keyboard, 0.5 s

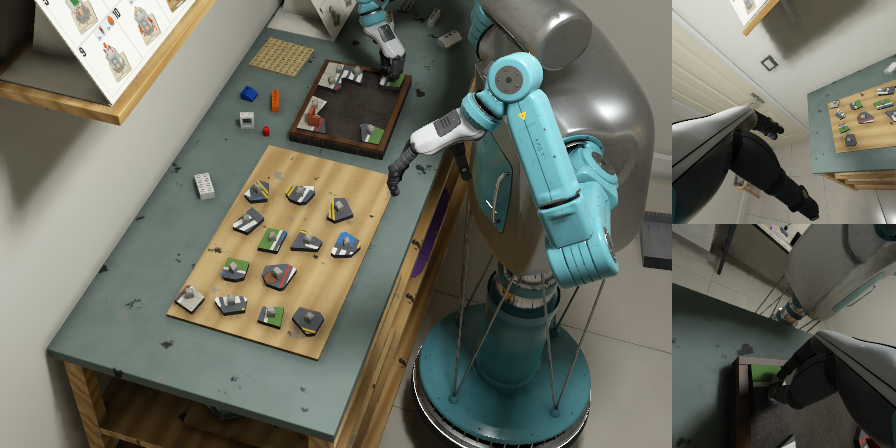R 161 1453 1921, 0 100 1, 56 1 -83, 2, tips 15 35 124, 16 60 125, 6 44 73. L 168 1034 1102, 0 100 0, 98 0 21, 96, tips 15 12 123, 21 -106 124, 4 -106 125. Base. Camera 1509, 1 72 70, 100 -2 0

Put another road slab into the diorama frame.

R> d1 f5 x2
